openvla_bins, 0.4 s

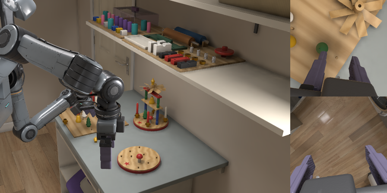R -106 162 950, -4 91 41, 1 41 -91, 94. L -326 100 1999, 24 70 68, 80 25 -54, 43. Base. Camera 1043, 4 -91 -41

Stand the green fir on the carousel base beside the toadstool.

128 128 128 128 128 128 255 108 127 150 131 122 129 116 128 128 128
